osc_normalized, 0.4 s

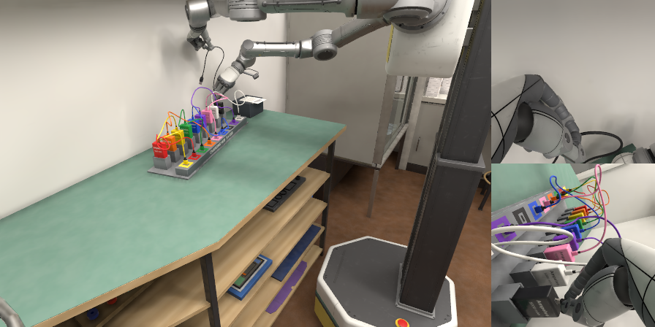R 838 -101 949, 58 17 -80, -13 99 12, 0, tips 17 43 134, 18 58 136, 7 49 68, -11 47 60. L 843 -74 1163, -16 -56 -81, -96 26 0, 0, tips 19 -46 123, 20 -57 125, 7 -48 67, -11 -47 60. Base. Camera 59 1103 1373, 42 -77 -48, -89 -45 -4

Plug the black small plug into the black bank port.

[-0.037, -0.009, -0.010, 0.027, -0.287, 0.041, 0.99, 0.000, 0.000, 0.000, 0.000, 0.000, 0.000, 0.000, 0.000, 0.000, 0.000, 0.000, 0.000, -0.021, -0.005, -0.007, 0.000, 0.000, 0.000, 0.99, 0.000, 0.000, 0.000, 0.000, 0.000, 0.000, 0.000, 0.000, 0.000, 0.000, 0.000, 0.000, 0.000, 0.000, 0.000]
